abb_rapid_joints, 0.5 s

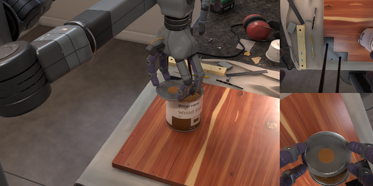R joints 105 -4 -90 78 105 -93 -73, 560 225 189, -1 -1 -100, -91 42 1, 74, tips 22 -45 176, 22 48 176, -22 48 176, -22 -48 176. L joints 144 73 -129 83 -78 105 -84, 561 484 279, 0 0 -100, 0 -100 0, 151, tips 22 88 176, 22 -88 176, -22 -88 176, -22 88 176. Torso joints 636. Camera 838 -586 788, -34 73 -59, 91 40 -3
T_ROB_R: MoveAbsJ [105.1,-3.7,-89.6,78.1,105.5,-93.0,-72.8], vmax, fine, tool0;
T_ROB_R: g_MoveTo 73.8;
T_ROB_R: Set_thumb [22.2,-45.1,175.8];
T_ROB_R: Set_index [22.1,47.9,175.9];
T_ROB_R: Set_middle [-22.1,48.5,176.1];
T_ROB_R: Set_ring [-22.1,-48.2,175.8];
T_ROB_L: MoveAbsJ [144.3,73.1,-129.1,82.8,-77.8,105.3,-83.8], vmax, fine, tool0;
T_ROB_L: g_MoveTo 151.3;
T_ROB_L: Set_thumb [22.1,87.6,175.9];
T_ROB_L: Set_index [22.1,-87.7,175.9];
T_ROB_L: Set_middle [-22.1,-87.7,175.9];
T_ROB_L: Set_ring [-22.1,87.7,175.9];
Set_torso [636.4];

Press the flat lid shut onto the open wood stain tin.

T_ROB_R: MoveAbsJ [104.2,-14.1,-90.0,63.8,103.9,-93.0,-76.6], vmax, fine, tool0;
T_ROB_R: g_MoveTo 59.2;
T_ROB_R: Set_thumb [22.2,-30.0,172.8];
T_ROB_R: Set_index [22.1,23.9,171.9];
T_ROB_R: Set_middle [-22.1,23.5,172.0];
T_ROB_R: Set_ring [-22.1,-23.2,171.8];
T_ROB_L: MoveAbsJ [144.2,73.1,-129.1,82.8,-77.7,105.2,-83.8], vmax, fine, tool0;
